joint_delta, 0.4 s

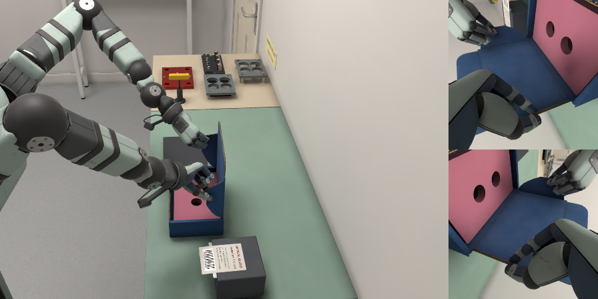R joints 129 -6 29 99 -3 21 -85, 579 60 144, 71 -8 -70, 12 99 1, 0, tips 12 24 104, 16 33 101, 5 37 58, -9 34 51. L joints 135 56 24 118 4 15 -127, 556 251 141, 67 25 -70, -36 93 -1, 0, tips 12 -24 104, 16 -35 102, 6 -37 58, -8 -34 52. Torso joints 800. Base. Camera 603 -710 878, 1 79 -61, 100 2 3

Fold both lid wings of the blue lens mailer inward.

R501490505505514514511500t504520493i503486492m500500496r500501497 L494498501506494512497500t502492498i501504498m500500497r500499497 B500500500
